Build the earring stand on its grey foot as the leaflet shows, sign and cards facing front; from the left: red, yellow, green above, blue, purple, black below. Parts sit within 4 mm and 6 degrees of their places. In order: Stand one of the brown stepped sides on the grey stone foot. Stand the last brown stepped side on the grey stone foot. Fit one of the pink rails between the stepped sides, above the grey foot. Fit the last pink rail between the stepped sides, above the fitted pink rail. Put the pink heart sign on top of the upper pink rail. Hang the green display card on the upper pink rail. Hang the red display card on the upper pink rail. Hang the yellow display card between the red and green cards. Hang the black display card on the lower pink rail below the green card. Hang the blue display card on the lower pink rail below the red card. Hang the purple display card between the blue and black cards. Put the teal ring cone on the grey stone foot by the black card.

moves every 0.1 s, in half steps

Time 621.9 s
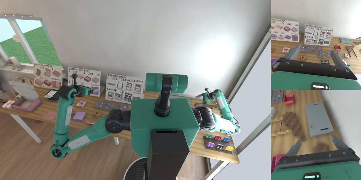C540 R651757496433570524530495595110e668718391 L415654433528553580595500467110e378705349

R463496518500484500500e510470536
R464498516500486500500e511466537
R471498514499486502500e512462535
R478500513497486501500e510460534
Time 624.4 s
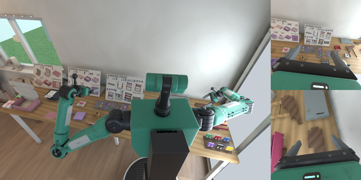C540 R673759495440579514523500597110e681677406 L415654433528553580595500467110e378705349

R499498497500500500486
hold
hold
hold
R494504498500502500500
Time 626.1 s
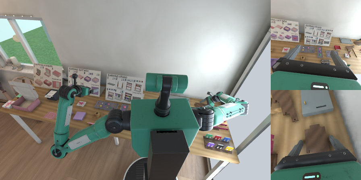C540 R669774494440579515525500597096e679684409 L415654433528553580595500467110e378706349

R498498499500500500460
R500498500500500500490
R500498500500500500490
R499486497500500500490
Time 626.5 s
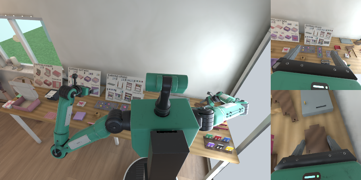C540 R669774494440579515525500597079e679684409 L415654433528553580595500467110e378706349

R499472497
R500464500
R500462500
R500464500
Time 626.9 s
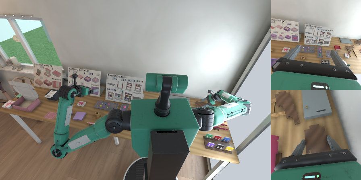C540 R669767494440579515525501597079e680680407 L415654433528553580595500467110e378705349

R500470500
R500480500
hold
hold
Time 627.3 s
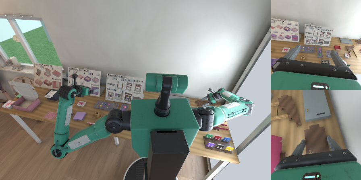C540 R669763495440579515525501597079e681679406 L415654433528553580595500467110e378706349

hold
R498470499501498498500e504480495
R496442500500498494500e511466489
R488428504498500484500
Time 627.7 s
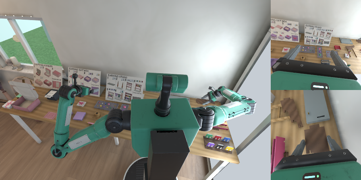C540 R668756495443581514524500597079e683675404 L415654433528553580595500467110e378705349

R480430507492500476500
R474452511491500469500
R473478515492500465500
R473492515492500465500
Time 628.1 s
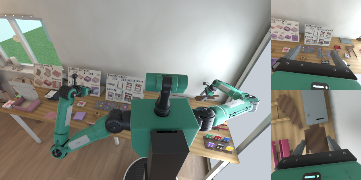C540 R663747498464593509524500597079e683668404 L415654433528553580595500467110e378705349

R473494513492500465500
R474492511490500464500
R474492511490500464500
R475492514492500465500e477484547
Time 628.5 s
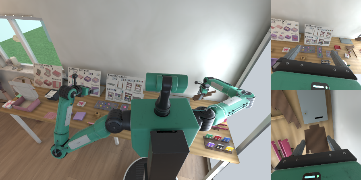C540 R658747501487599503524501597079e680666411 L415654433528553580595500467110e378705349

R476492512491500462500
R476488512491500462500
R476490512490500464500
R476490512492500465500
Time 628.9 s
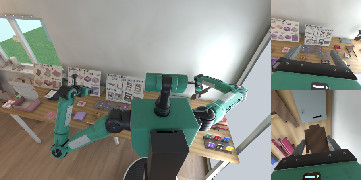C540 R652745505518598495524501597079e674663422 L415654433528553580595500467110e378705349

R477490510492500465500
R477488510490500464500
R476486512490500464500e448490561
R473486513490500464500e441488563
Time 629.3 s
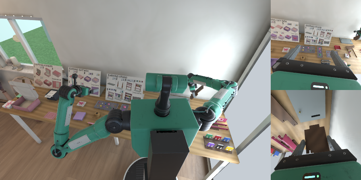C540 R647743508543589489524501597079e665662434 L415654433528553580595500467110e378706349

R473486513490500464500
R474486511491500462500
R474488511492500465500
R473496513492500467500
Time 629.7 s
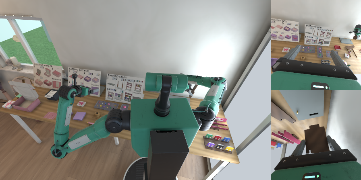C540 R641740511565574483525501597079e652661446 L414654433528553580595500467110e378706349

R474510511491500469500
R479532509494500476500
R490552505499500487500
R497554501500498494500e469530514
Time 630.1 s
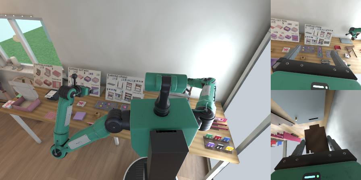C540 R637748513576562480525501597079e639668454 L414654433528553580595500467110e378706349

R501542498
R501522498500500500500
hold
hold
hold
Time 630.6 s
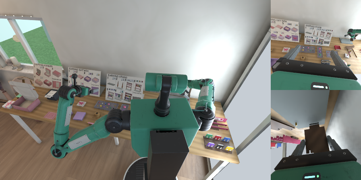C540 R637753513576561480524501597079e637671455 L414654433528553580595500467110e378706349

R501498498
hold
hold
R503498497
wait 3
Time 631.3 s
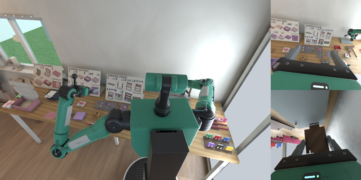C540 R637753513576562480524501597079e637671455 L414654433528553580595500467110e378706349

R505504498502502501500
R510510495502504501500
R510512495
R505514498
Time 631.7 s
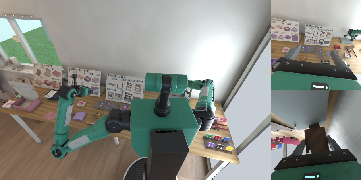C540 R639755513576562479526500597079e637672455 L414654433528553580595500467110e378706349

R501516498
R499516497
R501522498
R503518499
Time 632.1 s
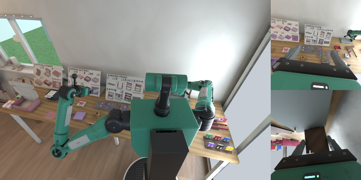C540 R639759513576562480526500597079e636675455 L414654433528553580595500467110e378706349

hold
hold
hold
hold
R499502497499500502509
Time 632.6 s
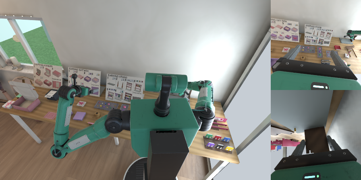C540 R639759513576561480526500597079e636675455 L414654433528553580595500467110e378706349

R499500497499500502515
R499498497
hold
hold
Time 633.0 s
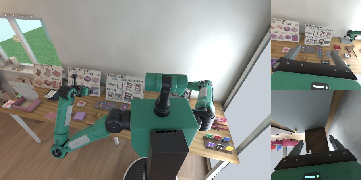C540 R638759513576562480526500597094e636675455 L414654433528553580595500467110e378706349

hold
hold
R490476492
R475450482501500503500
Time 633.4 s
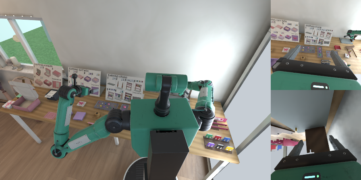C540 R637757512576562480526500597094e636674455 L414654433528553580595500467110e378706349

R464436465501500509500e530454490
R459438450502502518500e541450482
R454454463502502527500e541468477
R449474482501500535500e528484483
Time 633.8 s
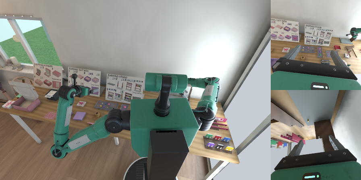C540 R628745505567571481526502597094e645665451 L414654433528553580595500467110e378706349

R446486496501500537500
R447490499503502537500
R445492498502502539500
R449490499502500539500
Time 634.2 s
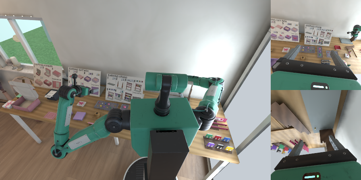C540 R616742504545588482525508597094e649664448 L414654433528553580595500467110e379706349

R451490498503500537500
R455490493503502537500
R461492491503502537500
R464492488504500538505
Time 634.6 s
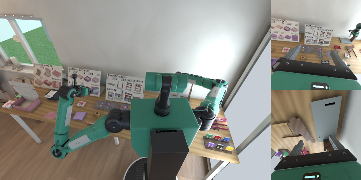C540 R605741504518597483523512597094e654666444 L414654433528553580595500467110e379706349

R471494487504500540500e532508472
R477494482502500539500
R482494480503500537497
R485496477503500537500
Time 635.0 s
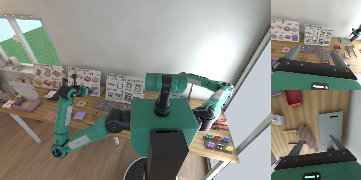C540 R600740500490598486519516597096e662668437 L414654433528553580595500467110e378706349

R492498476502502539500
R498500471502500539500
R506500468503500537500
R509500465503500537500
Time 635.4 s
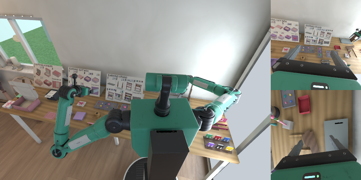C540 R599740495462592488514519597096e671673426 L414654433528553580595500467110e378706349

R515502463503502537500
R517502462504500540500
R518502460504500540500
R520502460503500537500
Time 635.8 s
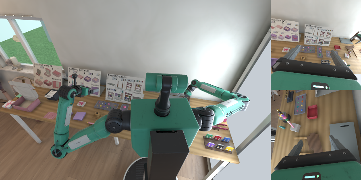C540 R602740487437577490509519598096e679676412 L415654433528553580595500467110e378706349

R517508462501500537500
R515520463501500535500e515512463
R508544469502500529500
R500562478501500520500
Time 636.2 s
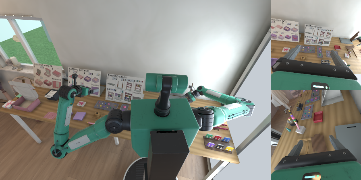C540 R605745479420559492504520598096e682680403 L415654433528553580595500467110e378706349

R492564486500500511500
R490550494
R494526498
R499508497
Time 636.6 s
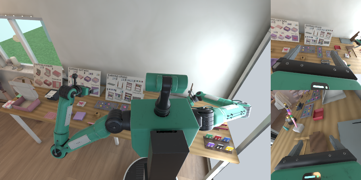C540 R604756478417555492503520598096e680685405 L415654433528553580595500467110e378705349

hold
hold
R494518493
R489540489502500501500
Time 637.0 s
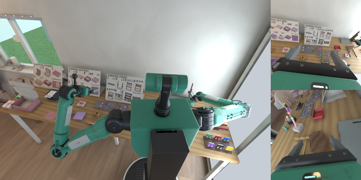C540 R603758477417556492503520598096e680686405 L415654433528553580595500467110e378705349

R489548489
R492544493503500499500
R495534496
R497526497
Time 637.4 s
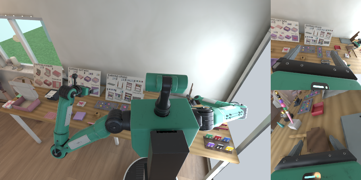C540 R601768476417556492503518598096e678691406 L415654433528553580595500467110e378705349

R499514497e495502507
R501504498
hold
hold
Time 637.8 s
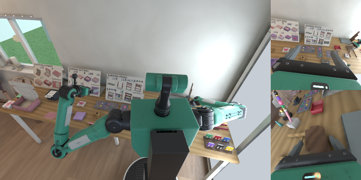C540 R601770476417556492503518598096e677691406 L415654433528553580595500467110e378705349

R500498500500500500460
R501498498500500500460
R501498498500500500460
R501498498500500500490
R498496499500500500490
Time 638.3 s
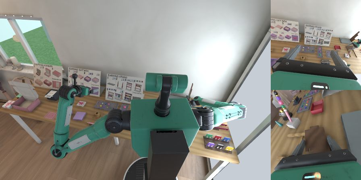C540 R601770476417556492503519598079e677691407 L415654433528553580595500467110e378705349

R498484499500500500490
R500472500
R503466499
R501466498
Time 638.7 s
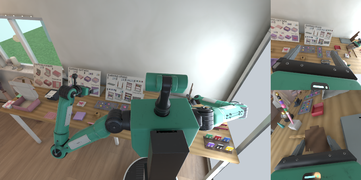C540 R601765476417556492503519598079e678689406 L415654433528553580595500467110e378705349

R501468498
R498472499
R501484498
R501494498
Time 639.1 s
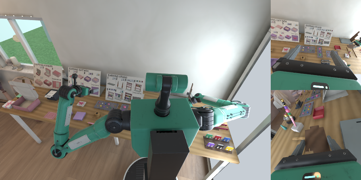C540 R601760476417556492503519598079e680687405 L415654433528553580595500467110e378705349

hold
hold
R500470500501500498500
R499442504500500494500
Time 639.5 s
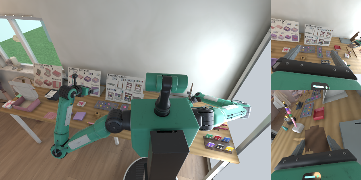C540 R601756476418557492504518598079e680686404 L415654433528553580595500467110e378705349

R494430515500500483500
R489434528499500474500
R487456538498500467500e488470542
R486482542497500463500e479478554
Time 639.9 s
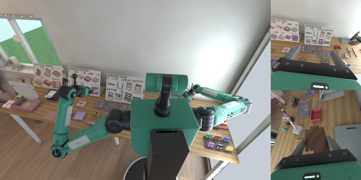C540 R599745483431572491507519598079e680679409 L414654433528553580595500467110e378705349

R487494540500500461500e473482558
R489496539500500461500
R490494537500502461500
R490494537500502461500
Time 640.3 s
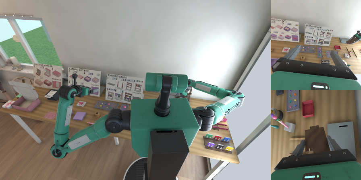C540 R596744492455589491513516598079e674675421 L415654433528553580595500467110e378705349

R492494538498500461500
R493494536497500463500
R491494535499500463500
R493492536500500461500
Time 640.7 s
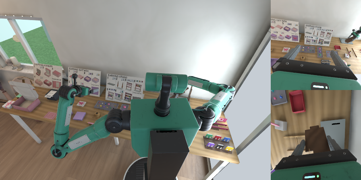C540 R594743501482598489517514598079e664671434 L414654433528553580595500467110e378705349

R493492536500502461500e439476562
R493492536500502461500e432472564
R493490536498500461500
R492488538498500461500
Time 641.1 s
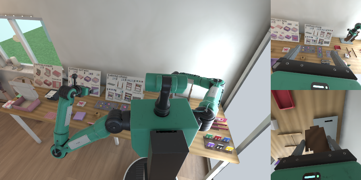C540 R593742509511599488521509597079e650666447 L414654433528553580595500467110e378706349

R490488537500500461500
R491490535499500463500
R492488538499500463500
R492490538500500461500
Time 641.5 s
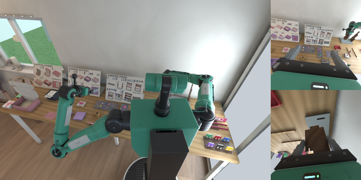C540 R591739518538591487523504597079e633663458 L414654433528553580595500467110e378706349

R490498537499500463500
R491508535499500465500
R494532526499500474500
R496554516499500485500e435536511
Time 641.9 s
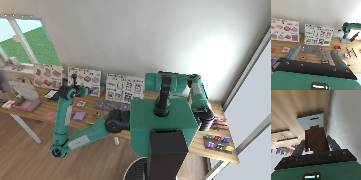C540 R589744525558580486524500597079e613667464 L414654433528553580595500467110e378706349

R500556506
R503546499501498498500
R503526497
hold
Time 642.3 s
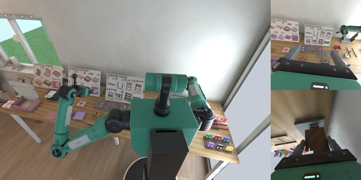C540 R589752526560579486524499597079e608672465 L414654433528553580595500467110e378706349

R501498498
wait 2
R501500496501500503500
R499500497503498503500
R499500497505498504500
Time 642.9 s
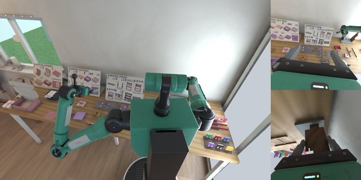C540 R588752526559580487523499597079e609672465 L414654433528553580595500467110e378706349

R499500497503498503500
R501506498
R501510498
R501514498
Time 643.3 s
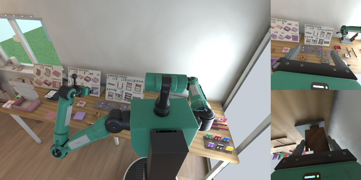C540 R588754526558581489522498597079e610673464 L414654433528553580595500467110e378706349

R501516498
R501518498501500503500
R501514498
hold
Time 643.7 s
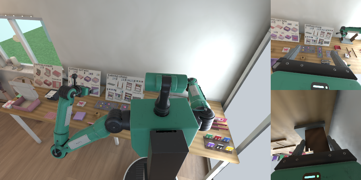C540 R588757526558581489522498597079e609675464 L414654433528553580595500467110e378706349

hold
R501504498
hold
R501504498501500503509
R501502498
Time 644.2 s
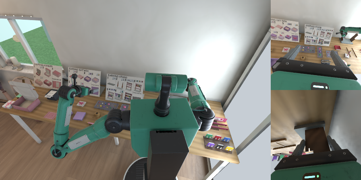C540 R588757526558581489522497597080e608675464 L414654433528553580595500467110e378706349

R499498497501500503515
hold
R503496499500500500500
hold
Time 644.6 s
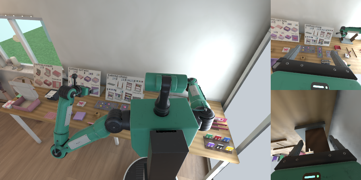C540 R588757526557581489522498597095e609675464 L414654433528553580595500467110e378705349

hold
hold
hold
R488482498
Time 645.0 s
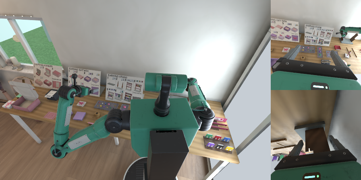C540 R587757526558581489522498598095e609675464 L414654433528553580595500467110e378706349

R474464494e488480504
R472446474e505464504
R481434456e529454498
R490422455
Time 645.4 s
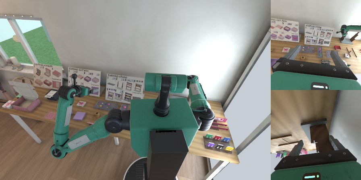C540 R582747521558581489522497598095e611668465 L414654433528553580595500467110e378706349

R497412464
R501408470
R503406471e519434495
R507412460e520408488
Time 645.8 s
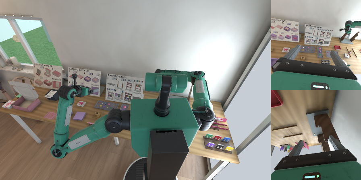C540 R581727514557581489522497598095e618655463 L414654433528553580595500467110e378706349

R510420446e522404483
R510432435e521410478
R511442433e524430477
R511458444e522458481
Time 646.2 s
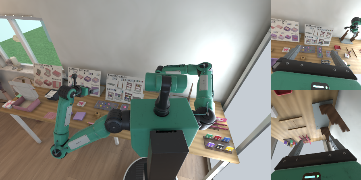C540 R582712502557581490522497598095e624636458 L414654433528553580595500467110e378706349

R508470462e511470487
R505484481e500478494
Re498494499
hold
